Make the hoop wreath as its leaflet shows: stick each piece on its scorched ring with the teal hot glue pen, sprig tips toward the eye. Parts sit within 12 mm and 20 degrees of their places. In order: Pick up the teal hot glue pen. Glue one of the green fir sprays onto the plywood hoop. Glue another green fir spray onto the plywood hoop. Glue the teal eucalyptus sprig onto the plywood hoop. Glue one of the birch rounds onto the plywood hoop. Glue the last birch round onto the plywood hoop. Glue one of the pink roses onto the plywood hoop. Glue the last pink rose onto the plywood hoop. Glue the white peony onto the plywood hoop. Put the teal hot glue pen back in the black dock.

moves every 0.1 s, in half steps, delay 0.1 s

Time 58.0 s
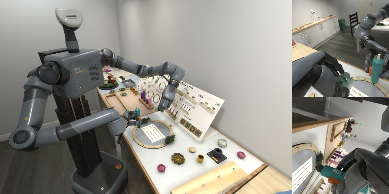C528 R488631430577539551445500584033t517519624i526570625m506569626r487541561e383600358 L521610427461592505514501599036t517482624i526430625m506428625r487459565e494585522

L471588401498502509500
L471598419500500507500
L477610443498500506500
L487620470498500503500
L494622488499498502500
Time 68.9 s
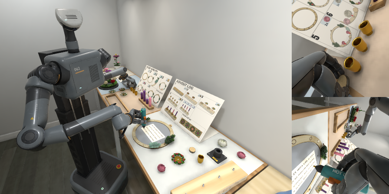C528 R498633432583544533463500593033t517519624i526570625m506569625r487542559e388600359 L461662619502599517400501508031t517481624i525433624m506433625r487459567e384609546

R537492453500528493500 L500448500m500501500r500500497
R525494469500520493500r500499501 L500450500i500503500r500500497
R512496484 L500468500t501496500
R504498495
hold
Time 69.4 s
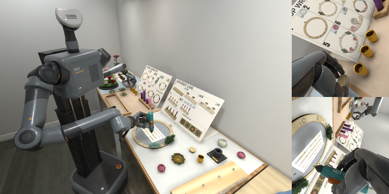C528 R507630420591539514485500599033t517519624i526570625m506569625r487541560e386600359 L461652619502598517400501508030t517479623i525433625m506432624r487459562e382607547

R500500500500502500500
hold
hold
Lt500497500i500503500m500502500
Li500503500
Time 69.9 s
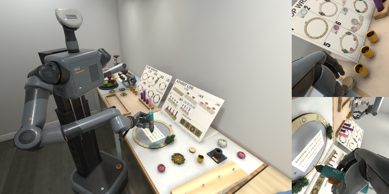C528 R507630420591539513486500599033t517519624i526570625m506569625r487541561e386600359 L461652620502599517400501508025t517475623i525435625m506433624r487459562e382607547

Lt499496500i500505500m500504500r500500505
Lt500496500i500505500m500504501
Lt500496500i500505500m500504500r500500504
Lt500496500i499505500m500505500
L500494500t500496500i499505500m500505500
